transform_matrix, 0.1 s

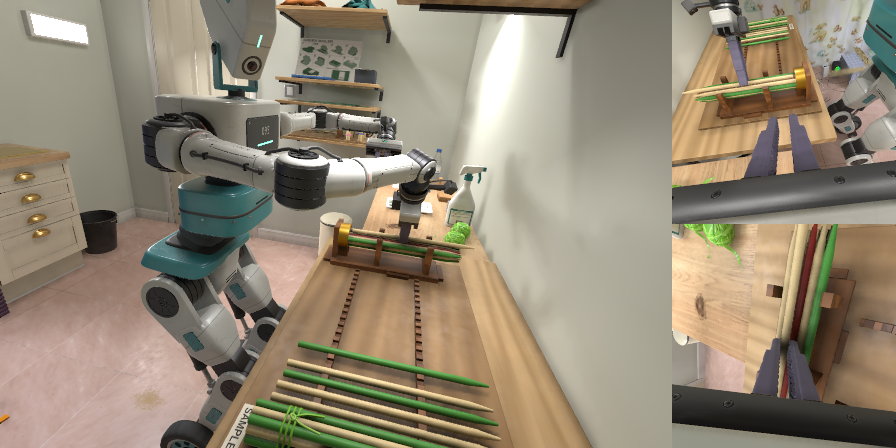R 548 36 114, 1 50 -87, 0 -87 -50, 11. L 441 282 217, -2 -82 -58, -100 3 0, 16. Base. Camera 495 -810 467, -16 91 -38, 98 20 8
right matrix: 1.000 0.001 0.014 0.548 -0.006 -0.865 0.501 0.036 0.013 -0.501 -0.865 0.114; gripper: 0.011
left matrix: -0.013 -1.000 -0.021 0.441 -0.576 0.025 -0.817 0.282 0.817 0.001 -0.576 0.217; gripper: 0.016
base: 0.000 0.000 0.000

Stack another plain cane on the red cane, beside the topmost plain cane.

right matrix: 1.000 0.000 0.014 0.535 -0.007 -0.865 0.501 0.036 0.013 -0.501 -0.865 0.111; gripper: 0.009
left matrix: -0.013 -1.000 -0.021 0.441 -0.576 0.025 -0.817 0.282 0.817 0.002 -0.577 0.217
